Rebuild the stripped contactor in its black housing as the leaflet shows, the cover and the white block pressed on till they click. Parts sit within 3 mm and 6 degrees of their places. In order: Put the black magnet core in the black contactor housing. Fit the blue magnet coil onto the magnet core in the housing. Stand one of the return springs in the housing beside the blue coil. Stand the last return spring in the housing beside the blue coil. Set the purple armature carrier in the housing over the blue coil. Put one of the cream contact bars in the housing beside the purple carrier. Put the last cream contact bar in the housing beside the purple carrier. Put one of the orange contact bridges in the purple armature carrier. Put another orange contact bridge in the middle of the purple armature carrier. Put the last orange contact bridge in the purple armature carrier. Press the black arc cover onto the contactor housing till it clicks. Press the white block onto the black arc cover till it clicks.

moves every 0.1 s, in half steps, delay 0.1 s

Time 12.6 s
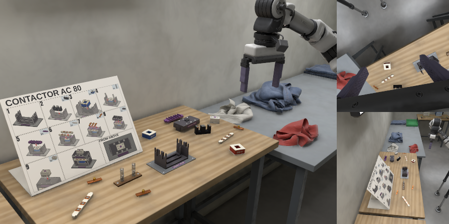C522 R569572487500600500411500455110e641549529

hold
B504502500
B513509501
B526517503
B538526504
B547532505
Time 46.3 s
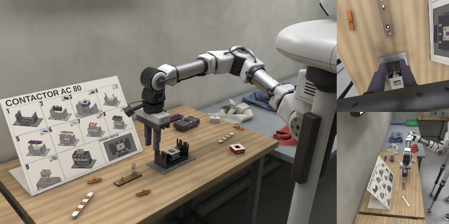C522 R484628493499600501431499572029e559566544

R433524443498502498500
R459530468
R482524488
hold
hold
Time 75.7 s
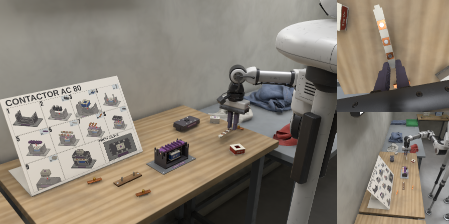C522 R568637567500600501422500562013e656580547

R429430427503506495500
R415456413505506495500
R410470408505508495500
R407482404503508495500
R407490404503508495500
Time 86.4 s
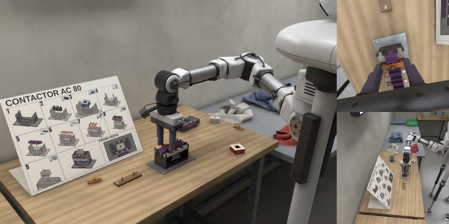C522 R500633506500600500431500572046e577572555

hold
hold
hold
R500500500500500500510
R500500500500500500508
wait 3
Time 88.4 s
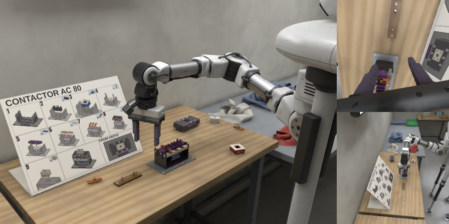C522 R479624495501600501404501529063e555572543

R389506443500424502500
R389512443500424502500
R389520443498424502500
R395538447500430502500
R408552453500438502500
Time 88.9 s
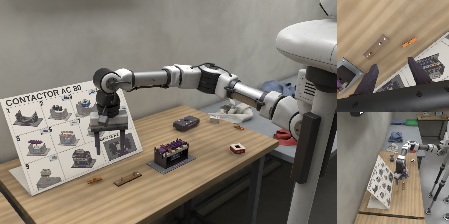C522 R452628481501600500406500466063e532578522

R439558470500458502500
R470552486500478502500
R492532499
R498514500
hold
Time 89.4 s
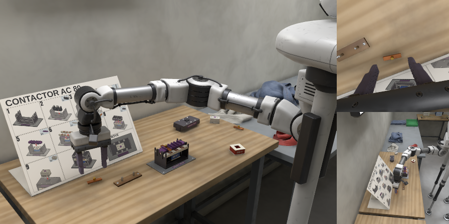C522 R444638477500600500415500448063e527584514

hold
hold
R502524500
R506548497
R506558497
R502548500
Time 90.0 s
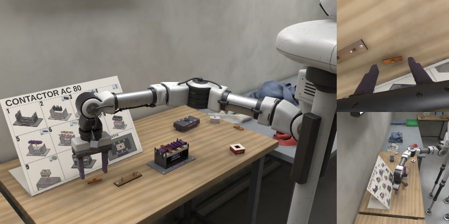C522 R444645476500600500415500448063e527587515

R500528502
hold
hold
R500500500500500500477
hold
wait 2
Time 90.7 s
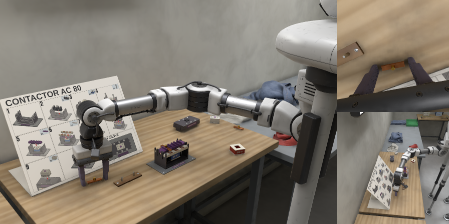C522 R444649477500600500415500448061e527589515

hold
hold
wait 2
R500476500
R505450503500504500500
R520418511500514500500
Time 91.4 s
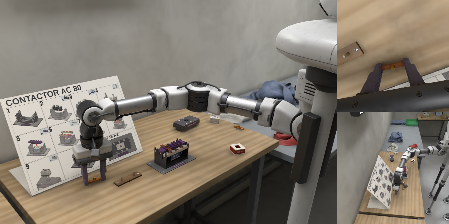C522 R444646476500600500415500448046e527587515

R544406524500528500500
R573414540500546500500
R597436557500562498500
R612462564498570498500
R619476566498574498500
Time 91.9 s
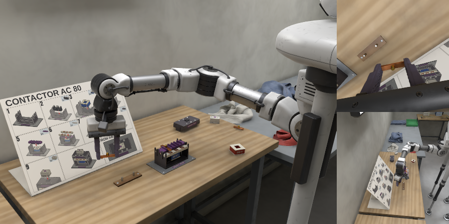C522 R460627486499600501402499481046e542575533

R621488567500576498500
R621492567500576498500
R621500567500576498500e615488570
R619504566500574498500
R610510561500568498500
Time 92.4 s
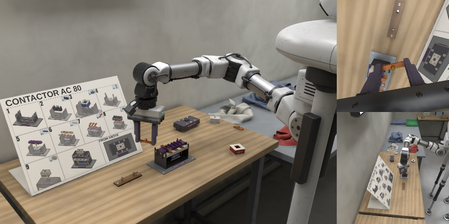C522 R489625502499600501410499544046e570571552

R592514549500558498500
R559524532500540498500
R526532514500520498500
R507524505
hold
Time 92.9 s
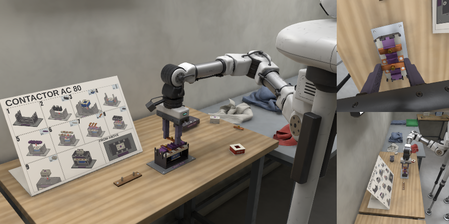C522 R505630511501600501431500573046e584571557

R500500500
hold
hold
R500502500
R500504500
R500508500
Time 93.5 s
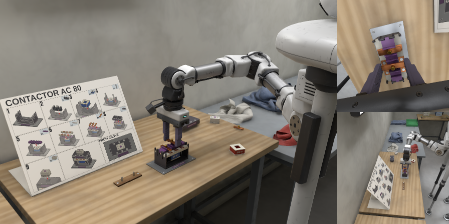C522 R506631511501600501431500573046e584572557

R500510500
R500512500
R500512500
R500512500
hold
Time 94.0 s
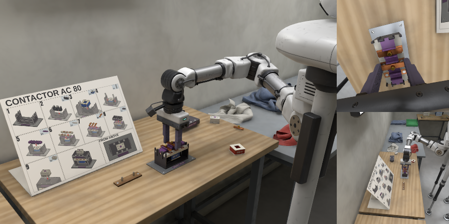C522 R505633511501600501431500573046e584573557

hold
hold
R500500500498500500510
R500500500498500500508
hold
hold
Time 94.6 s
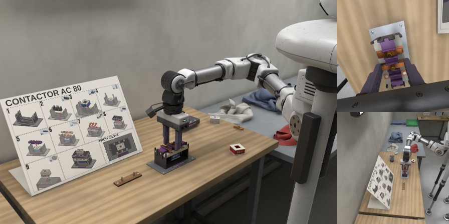C522 R505634511501600500431500573056e584573557

hold
hold
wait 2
R500480500
R502462502
R510456511
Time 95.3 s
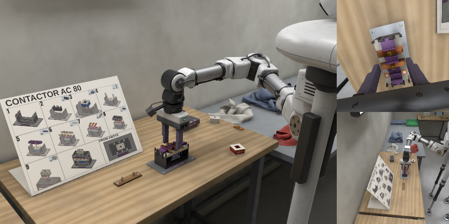C522 R506630511500600500431500573054e584572557

R524464523502498500509
R547476546502496500500
R571484569500494500500
R585492585498492500500
R590496590500492500500
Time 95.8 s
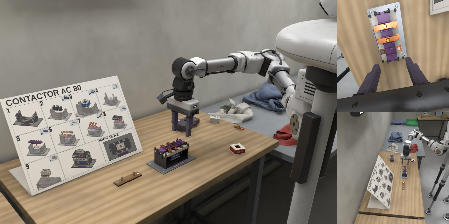C522 R518624524500600500428500570054e602571559

R592498592500492500500
R594498591500492500500
R594500591500492500500
R594502591502492498500
R592504592502492498500
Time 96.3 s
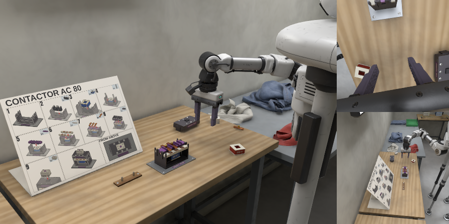C522 R542624547500600500424500565063e632576557

R592504594500492500500e591530471
R594506593500492500500e584530468
R594508591500492500500e576528467
R592512592502492498500
R590520590502492500500
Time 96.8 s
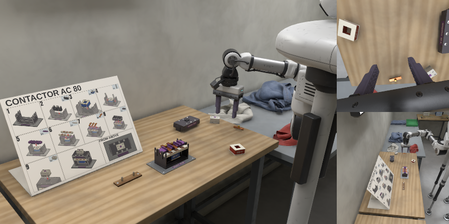C522 R565626570500600500419500559063e653583549

R583534583502492500500
R573546572500492500500
R547550548
R524546523
R505528505
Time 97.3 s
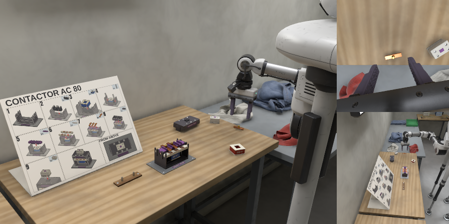C522 R580636585499600499416500555063e661590544

R500512500
hold
hold
R498524500
R496548499
R496558499
